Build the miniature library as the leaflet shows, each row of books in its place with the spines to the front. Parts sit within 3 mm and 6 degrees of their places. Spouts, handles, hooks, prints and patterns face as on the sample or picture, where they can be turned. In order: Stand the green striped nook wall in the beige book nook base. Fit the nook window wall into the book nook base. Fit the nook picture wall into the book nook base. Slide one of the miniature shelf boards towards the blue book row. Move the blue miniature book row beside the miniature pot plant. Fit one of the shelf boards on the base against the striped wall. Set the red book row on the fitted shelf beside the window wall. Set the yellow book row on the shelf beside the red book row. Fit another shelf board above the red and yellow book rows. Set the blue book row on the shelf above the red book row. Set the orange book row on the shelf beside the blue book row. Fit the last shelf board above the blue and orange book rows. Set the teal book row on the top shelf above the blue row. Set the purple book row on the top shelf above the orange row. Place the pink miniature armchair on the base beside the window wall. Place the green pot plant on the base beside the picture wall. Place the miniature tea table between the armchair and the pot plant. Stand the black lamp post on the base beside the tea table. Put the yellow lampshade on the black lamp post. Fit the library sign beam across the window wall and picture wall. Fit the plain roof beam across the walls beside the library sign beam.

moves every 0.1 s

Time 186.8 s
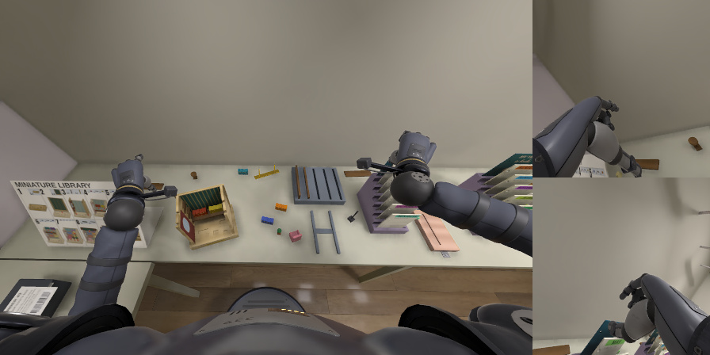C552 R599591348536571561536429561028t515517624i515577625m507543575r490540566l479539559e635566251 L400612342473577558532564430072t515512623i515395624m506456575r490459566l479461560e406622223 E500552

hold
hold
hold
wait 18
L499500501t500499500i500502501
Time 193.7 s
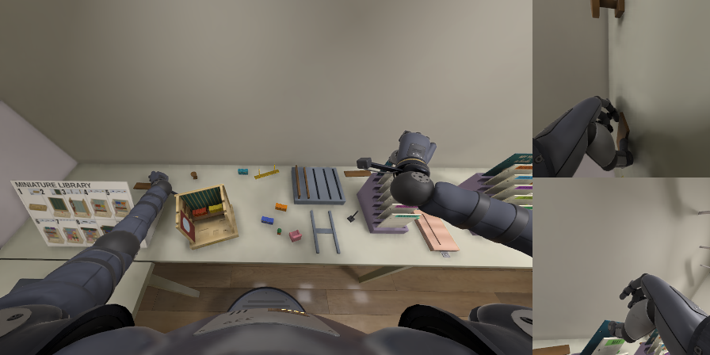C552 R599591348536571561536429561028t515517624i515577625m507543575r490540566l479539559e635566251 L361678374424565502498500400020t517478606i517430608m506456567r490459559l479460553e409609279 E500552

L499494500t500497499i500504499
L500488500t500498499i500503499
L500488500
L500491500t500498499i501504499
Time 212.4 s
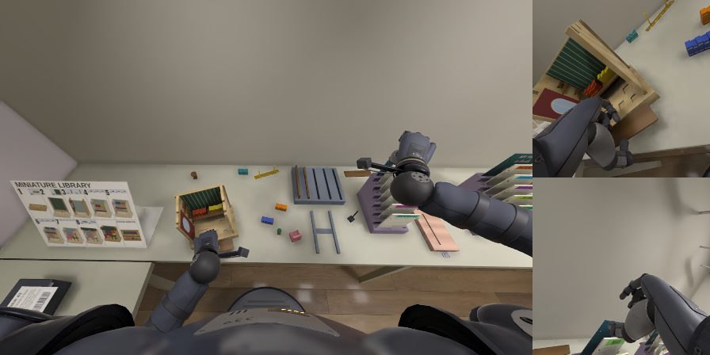C552 R599591348536571561536429561028t515517624i515577625m507543575r490540566l479539559e635566251 L451668297488599498530502404020t517478607i517430608m506456567r490459560l479460554e419623207 E500552

L498501505503500494500
L497502511502500496500
L495504516
L494505519500500499500
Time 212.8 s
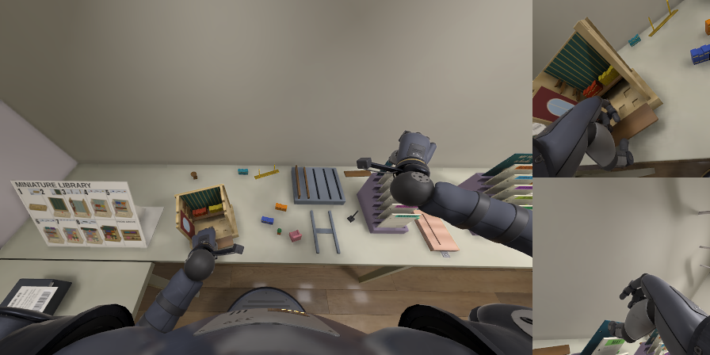C552 R599591348536571561536429561028t515517624i515577625m507543575r490540566l479539559e635566251 L450669301494600501530503405020t517478607i517430608m506456567r490459560l479460554e417623208 E500552

L495505518
L496506514
L497505507
L499502502
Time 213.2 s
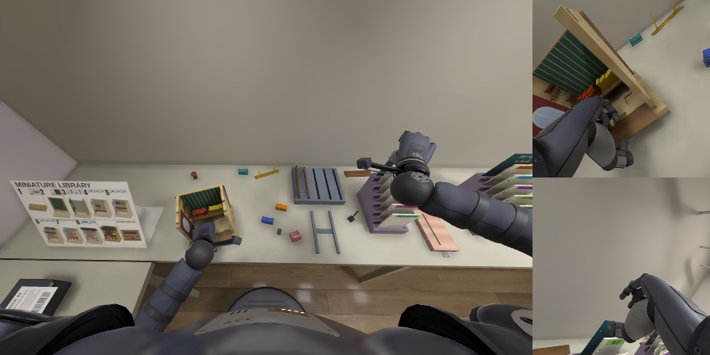C552 R599591348536571561536429561028t515517624i515577625m507543575r490540566l479539559e635566251 L448671307495600501530502405020t517478607i517430608m506456567r490459560l479460554e417624213 E500552

hold
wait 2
Lt500499500i501502500
Lt500501500i500499500
Lt500502500i500498500
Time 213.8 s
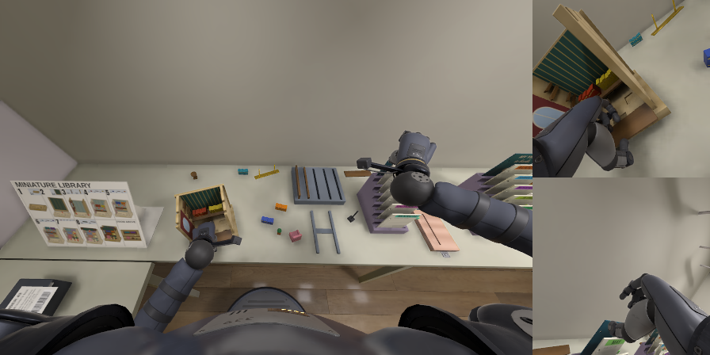C552 R599591348536571561536429561028t515517624i515577625m507543575r490540566l479539559e635566251 L448671307495600501530502405020t517478607i517430608m506456567r490459560l479460554e417624213 E500552

Lt499504500i499496500
Lt498509503i498490502m500500503r500500502l500500502
Lt499507502m500501505l500501502
Lt499504502m500501505l500501503
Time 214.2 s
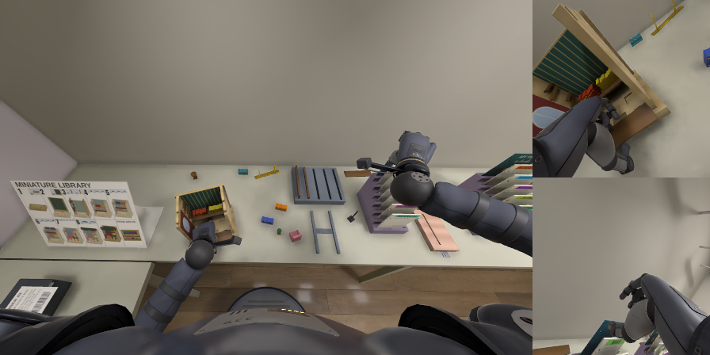C552 R599591348536571561536429561028t515517624i515577625m507543575r490540566l479539559e635566251 L448671307495600501530502405033t515486609i515421610m506456570r490459561l479460556e417624213 E500552

Lr500500502
L500495500m500500502
L500489500500500499500r500500502l500500502
L499485500500501498500r500500502e493498503
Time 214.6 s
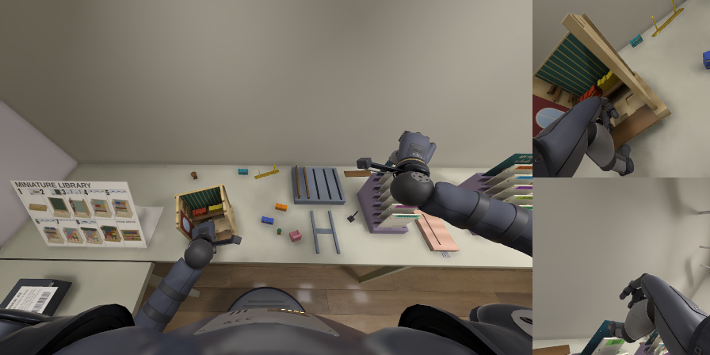C552 R599591348536571561536429561028t515517624i515577625m507543575r490540566l479539559e635566251 L448669307495600501530502405034t515487610i515419610m506457574r490459564l478461558e417624213 E500552

L499485500499501497500e491498503
L499488500499501497500r500501501
L499493500r500501501
L500497500500500499500
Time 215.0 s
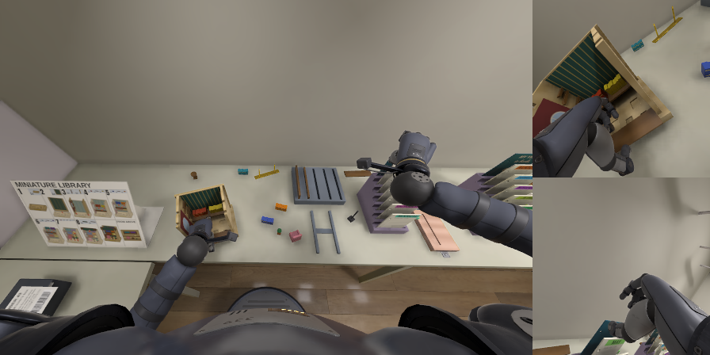C552 R599591348536571561536429561028t515517624i515577625m507543575r490540566l479539559e635566251 L448664307499600500528500404034t515487610i515419610m506457574r490459565l478461559e414623214 E500552

L500499500500500499500
hold
hold
hold
Lt501501502i500498504
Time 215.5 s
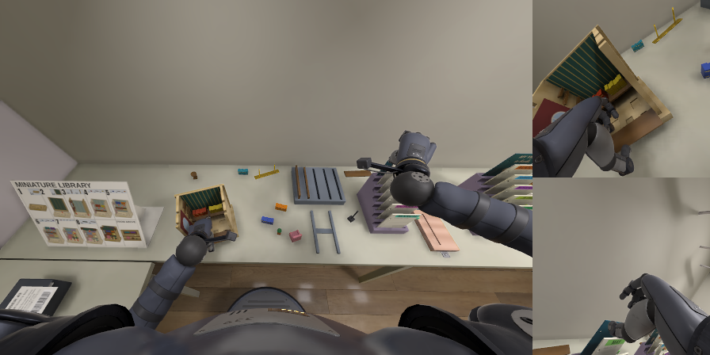C552 R599591348536571561536429561028t515517624i515577625m507543575r490540566l479539559e635566251 L448664307500600500528500404034t515487610i515419610m506457574r490460566l478461559e414623214 E500552

Lt502506509i499491511
Lt502515513i499483513
Lt500521510i500481508
Lt498518504i501486502
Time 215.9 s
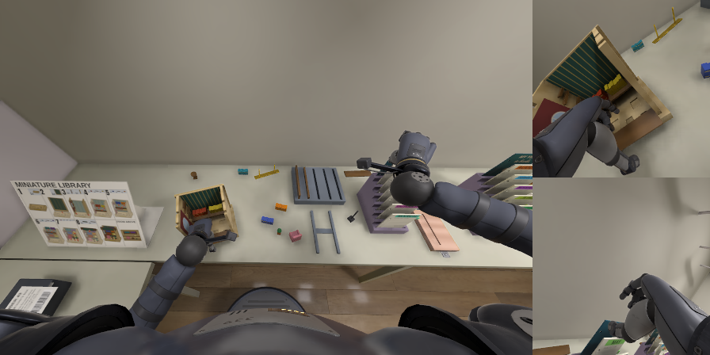C552 R599591348536571561536429561028t515517624i515577625m507543575r490540566l479539559e635566251 L448664307500600500528500404063t516505623i514398624m506457574r490460566l478461559e414623214 E500552

Lt499510500
Lt499504500
hold
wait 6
Lt500493501i500508502
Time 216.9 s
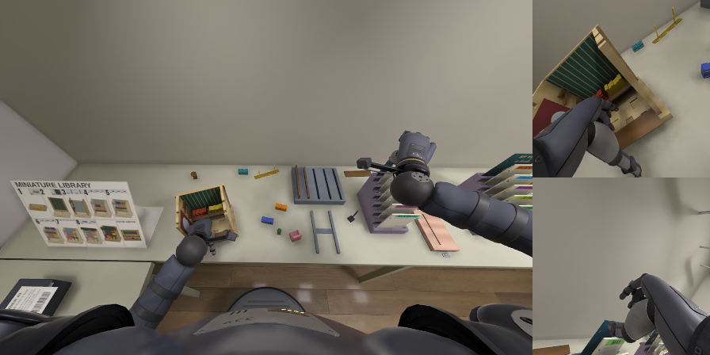C552 R599591348536571561536429561028t515517624i515577625m507543575r490540566l479539559e635566251 L448664307500600500528500404072t515512623i515394623m506457574r490460566l478461559e414623214 E500552

Lt500484501i500518502
Lt500485501
Lt500488500i500512500
Lt500487500i500511500
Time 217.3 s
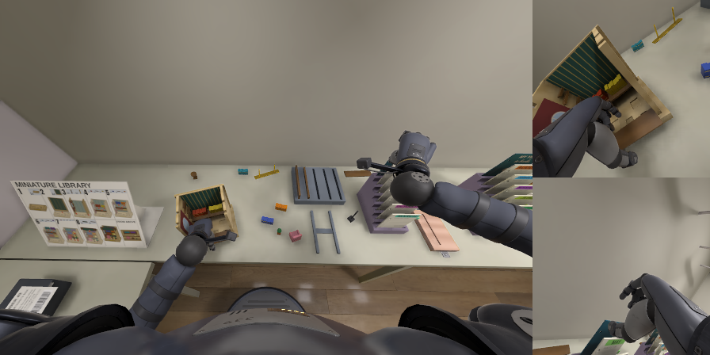C552 R599591348536571561536429561028t515517624i515577625m507543575r490540566l479539559e635566251 L448664307500600500528500404048t515497624i515411626m506457574r490460566l478461559e414623214 E500552

Lt500496500i500502500
Lt500492500i500506500m500500499r500500499l501500499
Lt500497500m500500501r500500501l501500500
Lr500500501
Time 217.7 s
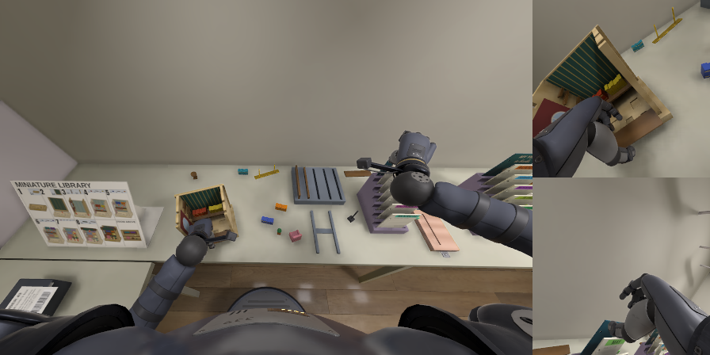C552 R599591348536571561536429561028t515517624i515577625m507543575r490540566l479539559e635566251 L448664307500600500528500404035t515487625i515419626m506457574r490460565l479461559e414623214 E500552

Lt500501500m500500501l500500501
Lt500495499i500506499m500500499r500500499l500500499
Lt500499500i500502500m500500499r499500500l500500501
L501500500t500495500i500505500r500500499l500500499
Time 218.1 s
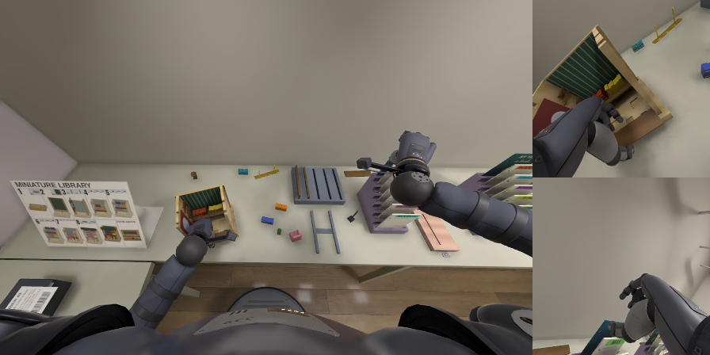C552 R599591348536571561536429561028t515517624i515577625m507543575r490540566l479539559e635566251 L448664307500600500528500404028t515484624i515424625m506457574r490460566l479461559e414623214 E500552

L503504501501499500500t500501500i500497500m500500501r500500501l500500501
L506508502502499501500
L506511501502499501500i500497500
L504511501
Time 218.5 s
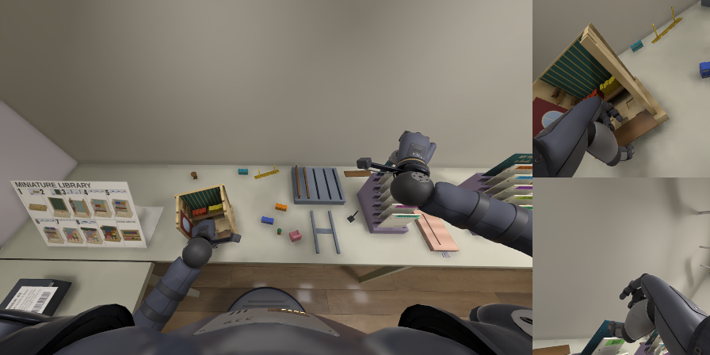C552 R599591348536571561536429561028t515517624i515577625m507543575r490540566l479539559e635566251 L450668307499600502530503405030t515484624i515422625m506457575r490460567l479461560e416624213 E500552

L502508500501500500500
hold
L500503499t500495500i500505500
Li500505500
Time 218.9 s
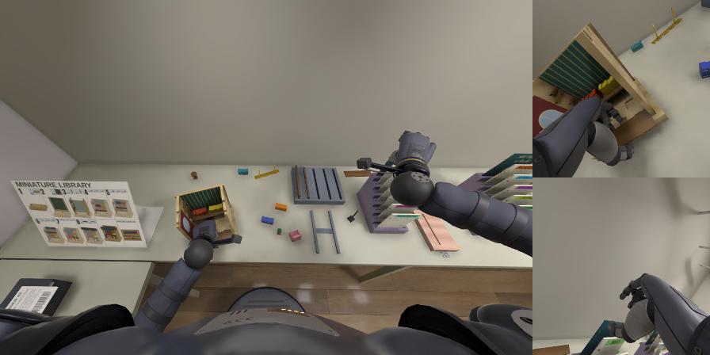C552 R599591348536571561536429561028t515517624i515577625m507543575r490540566l479539559e635566251 L450668308499600504530504405027t515482624i514423625m506457575r490460567l479461560e417624213 E500552

Lt500495500i501505500
Lt500496500i501505500
hold
Lt500497500
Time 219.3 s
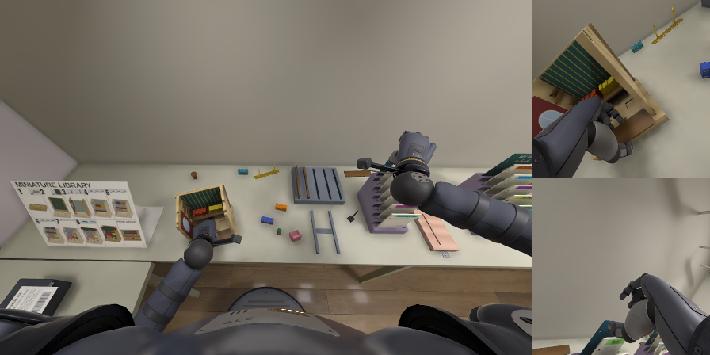C552 R599591348536571561536429561028t515517624i515577625m507543575r490540566l479539559e635566251 L450668308499600504530504405023t515478624i514424625m506457575r490460567l479461560e417624213 E500552

Lt500497500i501505500
Lt500497500
Lt500497500
Lt500497500i501501500
Lt500501500
Lt500497499i501506499m500500499r500500499l500500499
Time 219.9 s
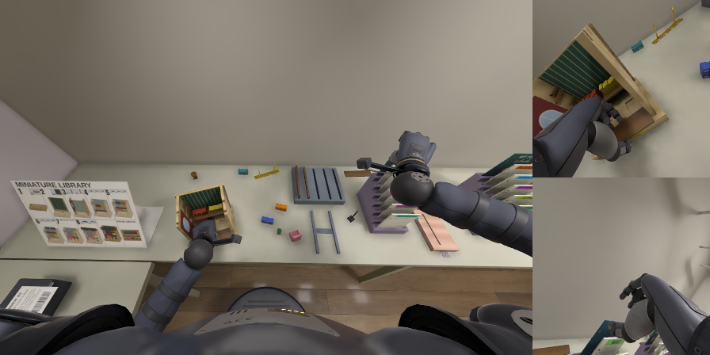C552 R599591348536571561536429561028t515517624i515577625m507543575r490540566l479539559e635566251 L450668308499600504530504405020t515475624i515424625m506457575r490460567l479461560e417624213 E500552

Lt500492498i501511498m500500497r500500497l501500497
Lt501490498i502514498
Li501512498m500500497r500500497l501499497
Lm500500497r500500497l501500497
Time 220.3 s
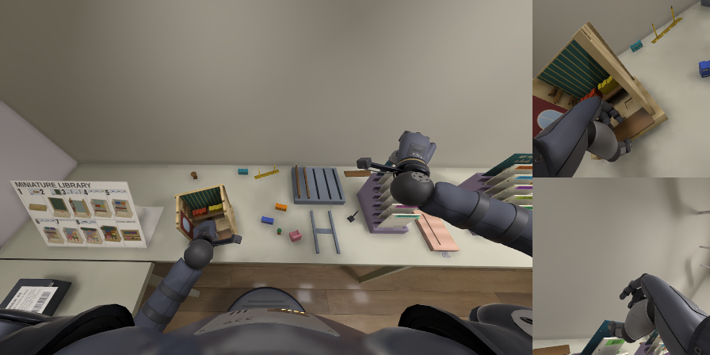C552 R599591348536571561536429561028t515517624i515577625m507543575r490540566l479539559e635566251 L450668308499600503530504405018t515474624i515426625m506457571r490460563l479461556e417624213 E500552

Lt501490498i501510499m500500497r500500497l500500498
Lm500500497r500500497l500500498
Lm500500497r500500497l500500498
L500501497
L502499491m500500497r500499497l500499498
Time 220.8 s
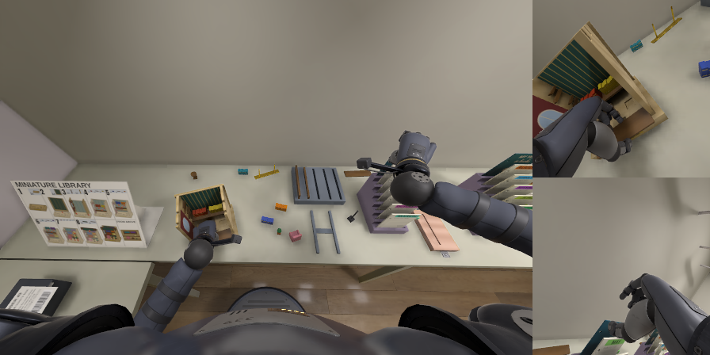C552 R599591348536571561536429561028t515517624i515577625m507543575r490540566l479539559e635566251 L450668307499600503530504405018t515474624i515426625m506457567r490460559l479461553e417624212 E500552

L504495485
L505490482
L505482484501501500500i501510498m500499498r499499499l500499499
L503471489503502500500t500492498i501511498e494494491
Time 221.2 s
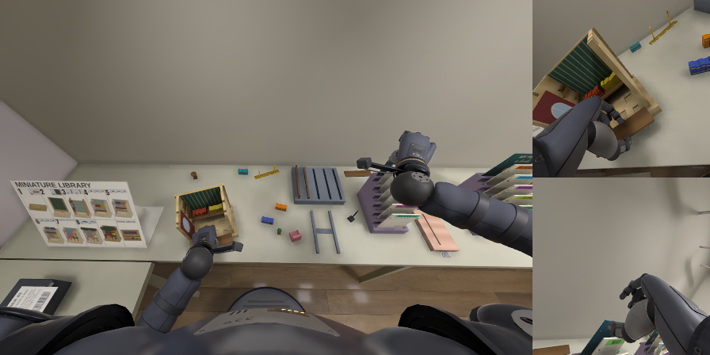C552 R599591348536571561536429561028t515517624i515577625m507543575r490540566l479539559e635566251 L452664301499600504529504404013t516471623i515429625m506456564r490459557l478459552e417622207 E500552

L501467493504502500500e492495495
L500472495503502501500t500491498m500499499r500498499
L501480497
L501487498501501500500
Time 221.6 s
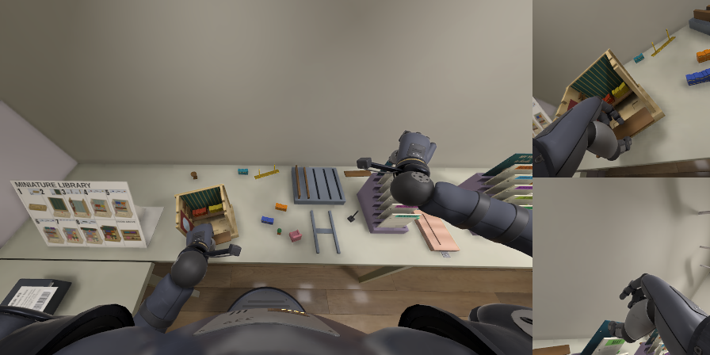C552 R599591348536571561536429561028t515517624i515577625m507543575r490540566l479539559e635566251 L453652299498600508526508404014t516471624i515429625m506455563r490457556l478459551e415621205 E500552

L501493499
hold
hold
hold
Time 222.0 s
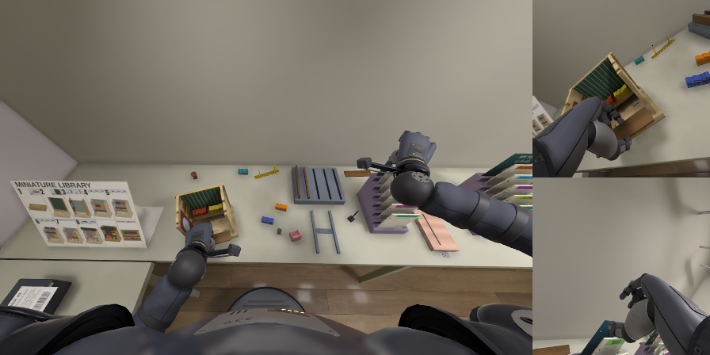C552 R599591348536571561536429561028t515517624i515577625m507543575r490540566l479539559e635566251 L453650298498600509526509404014t516471624i515429625m506455563r490457556l478459551e415621205 E500552

L499500500503500500500
L500499499506501500500
L500499497507501500500
L500499497508501500500
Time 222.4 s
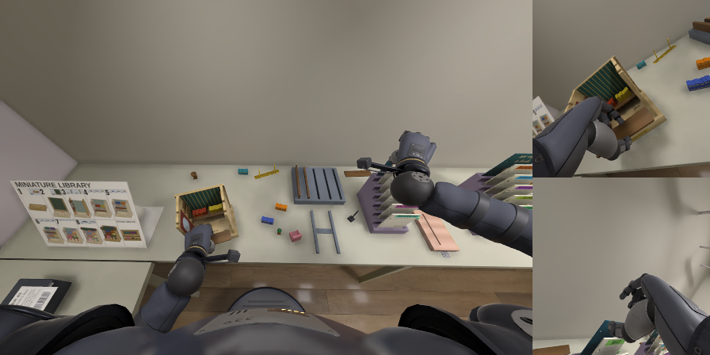C552 R599591348536571561536429561028t515517624i515577625m507543575r490540566l479539559e635566251 L453650298499599517525517405014t516471624i515429625m506455563r490457556l478459551e413619202 E500552

L499499498508501500500
L499499499507501500500
L498500505505501500500
L496500513504501500500
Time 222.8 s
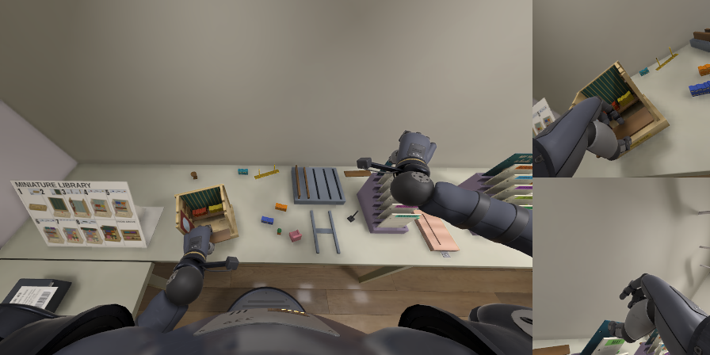C552 R599591348536571561536429561028t515517624i515577625m507543575r490540566l479539559e635566251 L452649300499597526523526406014t516471624i515429625m506455563r490457556l478459551e412616198 E500552

L493500521
L492500527e494509526
L491500530e494510530
L491500530e496509529
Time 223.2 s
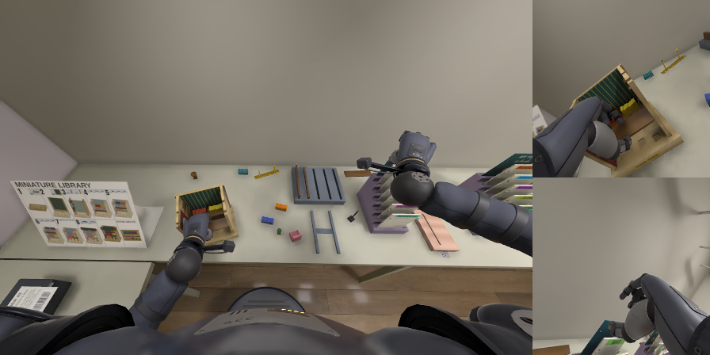C552 R599591348536571561536429561028t515517624i515577625m507543575r490540566l479539559e635566251 L449649311499596527523527406014t516471624i515429625m506455563r490457556l478459551e410619207 E500552

L492500525e497507524
L494499519499500500500e498504519
L496499513e499503515
L497500509498500500500
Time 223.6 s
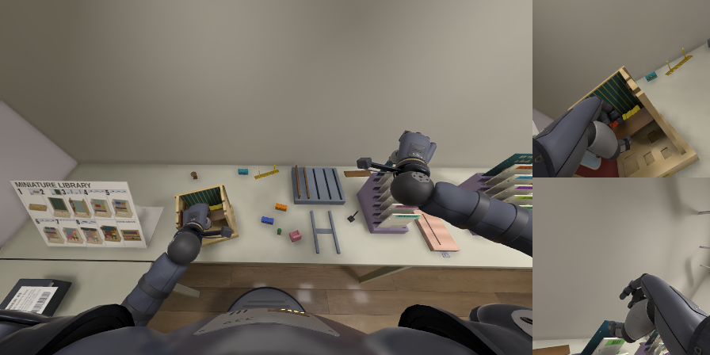C552 R599591348536571561536429561028t515517624i515577625m507543575r490540566l479539559e635565251 L447649319499597526523525406014t516471624i515429625m506455562r490457556l478459551e409622216 E500552

L498501507497500499500
L498500506
L498501507499500500500
L497501509
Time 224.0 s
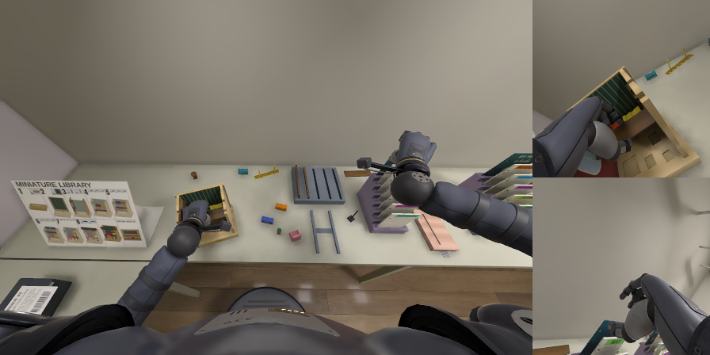C552 R599591348536571561536429561028t515517624i515577625m507543575r490540566l479539559e635566252 L446649322500597523523523405016t516474624i515433625m506455562r490457556l478459551e408622220 E500552

L497501509501500501500t499488497i501506498l500499500
L497502507503500501500
hold
hold
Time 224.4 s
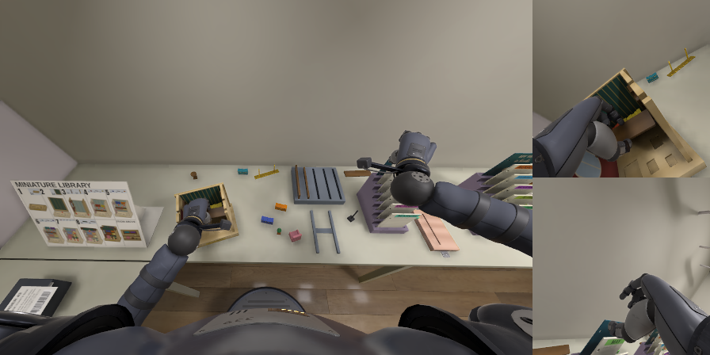C552 R599591348536571561536429561028t515517624i515577625m507543575r490540566l479539559e635566251 L446649323499597526523525406016t514474624i516432625m506455562r490457556l478458551e408623221 E500552

hold
L498502502
Lt501490498i500505499
L497502502503499501500t500497500i500502500
L497502502508499502500t500501500i500499500
L499501500513500504500t499503500i500498500
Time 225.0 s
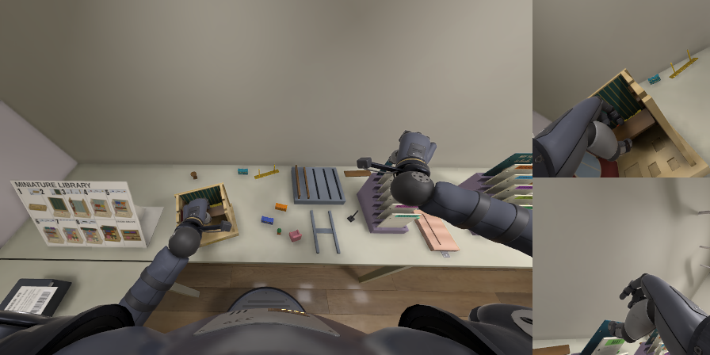C552 R599591348536571561536429561028t515517624i515577625m507543575r490540566l479539559e635566251 L445649324498595531523531408017t515475624i516431625m506455562r490457556l478458551e409622218 E500552

L500500498516500505500t499504500i500496500
L500497500517500505500t500507500i500494500m500501502r500501501l500501501
L499495503517500505500i500496500m500501506r500500503l500500503e515499481
L499496504516500505500i500497501r500501504l500501504e516500484
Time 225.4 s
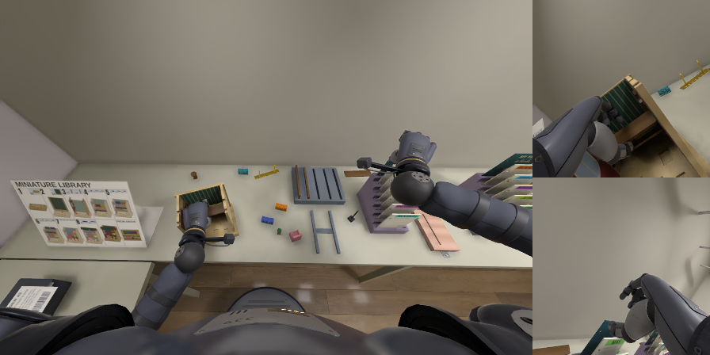C552 R599591348536571561536429561028t515517624i515577625m507543575r490540566l479539559e635566251 L444648325491584553520553418025t514481624i516426625m506456565r490457557l478458552e415622209 E500552

L500497503514500504500i499498501m500500506r500503505l501502506e518501486
L500499502509500503500m500500506r500502506
L500499500l500500502
L501495496m500500503r500500502l500500502
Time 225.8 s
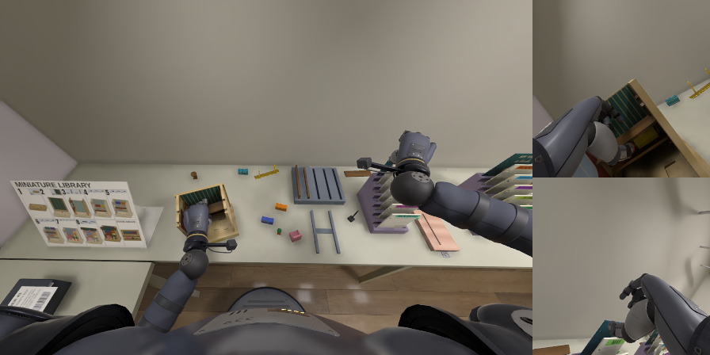C552 R599591348536571561536429561028t515517624i515577625m507543575r490540566l479539559e635566251 L444647326487576564517565426027t514482624i515424626m506456573r490460564l478460558e420622205 E500552

L502490491r500500502
L502488489
L502489490l501501501
L502491493
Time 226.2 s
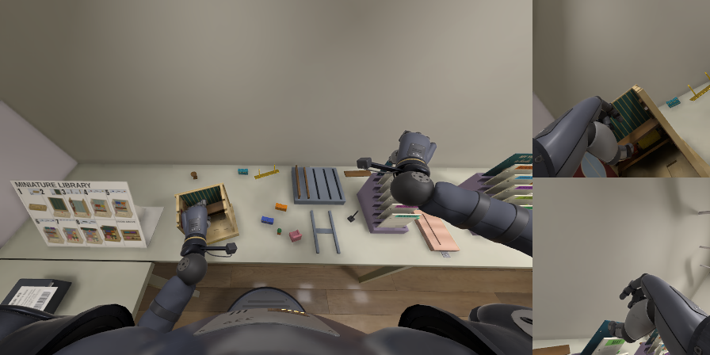C552 R599591348536571561536429561028t515517624i515577625m507543575r490540566l479539559e635566251 L445642322487576564517565426028t514482624i515424626m506456574r490460566l478461559e419621201 E500552

L502494495
hold
hold
hold
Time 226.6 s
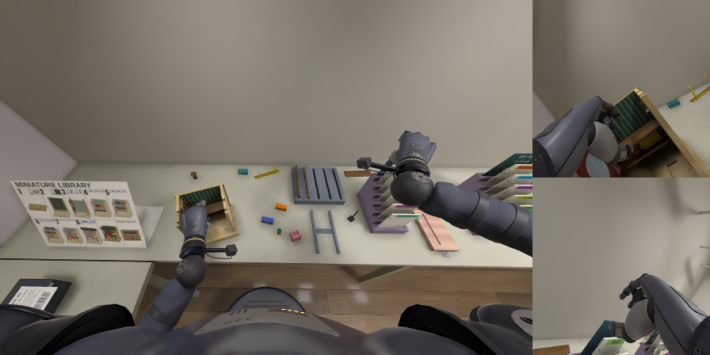C552 R599591348536571561536429561028t515517624i515577625m507543575r490540566l479539559e635566251 L446641321487576564517565426028t514482624i515424626m506456574r490460566l479461560e419620200 E500552

R492506498499499501500t500505500i500495500 L496490502500499500500
R482513496497498501500 L492479504500498500500
R470520495496498502500t500502500i500498500 L485468509500496500500e487501514
R462526493495497503500t500506499i501494499m500500498r500500498l500500499 L477462513500495500500e482502522
